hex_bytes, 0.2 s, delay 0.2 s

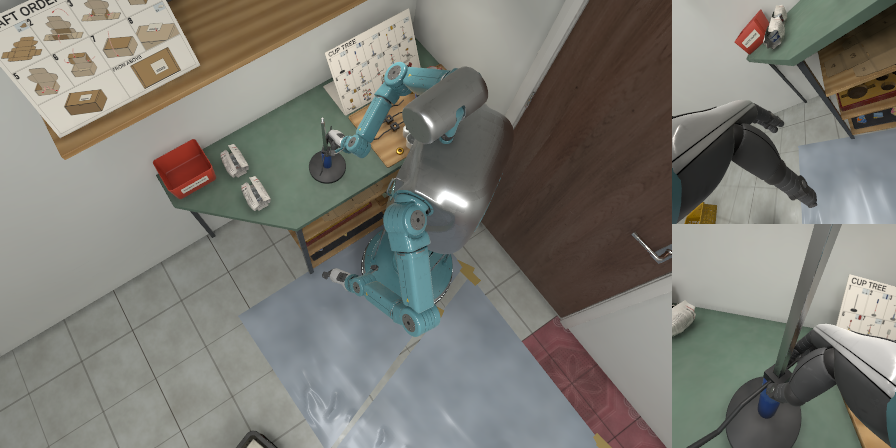R -92 1656 960, -46 88 -7, -22 -3 97, 17, tips 15 25 124, 15 69 125, 6 45 62. L -40 1785 449, 0 100 0, 89 0 -46, 96, tips 15 12 123, 21 -106 124, 4 -106 125. Base. Camera 2586, -3 93 36, 100 3 0

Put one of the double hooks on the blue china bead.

800800800800800800D4E7EE7548267E789E824800800800800800800800800800000800800800800800800800800800800800800
